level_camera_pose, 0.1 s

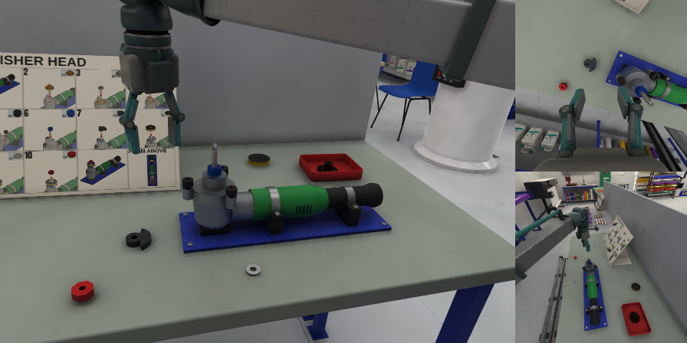R -149 213 529, 0 100 0, 80 0 61, 55. Base. Camera 403, 3 44 90, 100 -7 0
R463553382500600500580500561055 B500500500

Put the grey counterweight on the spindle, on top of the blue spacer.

R455568379500600500580500561055
